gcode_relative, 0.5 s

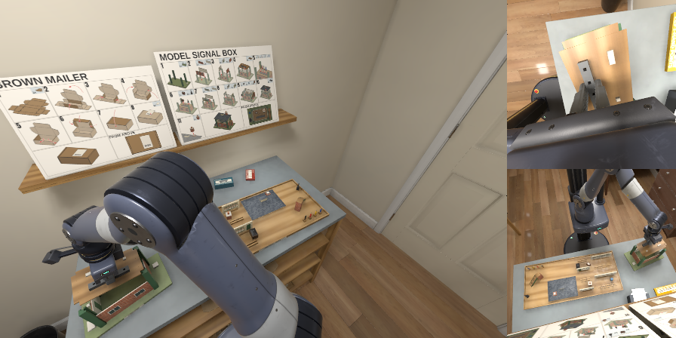R 431 353 173, 3 21 -98, 98 17 6, 16. Base. Camera 16 112 755, 68 -39 -62, -50 -87 0

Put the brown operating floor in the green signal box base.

G91 G1 X5.5 Y2.9 Z-7.7 A0.0 B0.0 C0.0 S0.0
